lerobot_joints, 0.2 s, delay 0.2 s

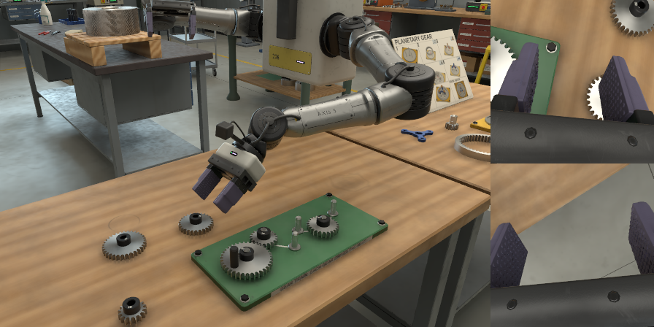R joints 98 15 -68 89 -91 89 6, 543 45 355, 25 38 -89, 92 -37 10, 94. L joints 74 60 -83 85 43 -38 -129, 692 448 108, 81 6 -58, 7 -100 0, 56. Torso joints 303. Base. Camera 1041 1018 493, -54 -72 -43, -80 60 -1
{"right_j1.pos": 97.6, "right_j2.pos": 14.8, "right_j3.pos": -67.7, "right_j4.pos": 89.0, "right_j5.pos": -91.5, "right_j6.pos": 88.6, "right_j7.pos": 6.2, "right_grip.pos": 100, "left_j1.pos": 73.7, "left_j2.pos": 60.2, "left_j3.pos": -82.8, "left_j4.pos": 85.0, "left_j5.pos": 42.9, "left_j6.pos": -38.2, "left_j7.pos": -129.3, "left_grip.pos": 60, "t1.pos": 303.3, "forward.pos": 0.0, "left.pos": 0.0, "turn_left.pos": 0.0}

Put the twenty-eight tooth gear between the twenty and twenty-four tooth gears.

{"right_j1.pos": 97.6, "right_j2.pos": 14.8, "right_j3.pos": -67.7, "right_j4.pos": 89.1, "right_j5.pos": -91.5, "right_j6.pos": 88.6, "right_j7.pos": 6.2, "right_grip.pos": 100, "left_j1.pos": 70.8, "left_j2.pos": 56.1, "left_j3.pos": -81.9, "left_j4.pos": 89.1, "left_j5.pos": 35.7, "left_j6.pos": -40.6, "left_j7.pos": -123.1, "left_grip.pos": 60, "t1.pos": 303.3, "forward.pos": 0.0, "left.pos": 0.0, "turn_left.pos": 0.0}
